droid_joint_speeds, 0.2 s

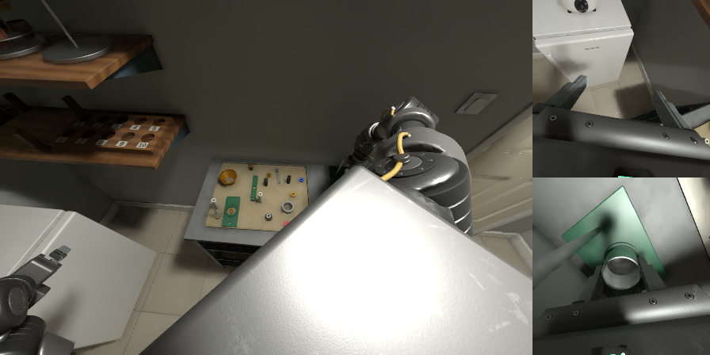R joints 49 72 -119 50 -23 26 65, 258 -769 49, 0 0 -100, -41 91 0, 55. L joints 12 1 11 135 -27 -102 29, 513 323 338, 69 21 -69, 29 -96 0, 110. Torso joints 944. Base. Head -41 54. Camera 106 -48 811, 45 -38 -81, -65 -76 0

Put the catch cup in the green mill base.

[-0.07, -0.05, 0.01, -0.07, 0.05, 0.03, 0.03, 0.60, 0.00, 0.00, 0.00, 0.00, 0.00, 0.00, 0.00, 0.00, 0.000, 0.000, 0.000, 0.00, 0.00, 0.00]
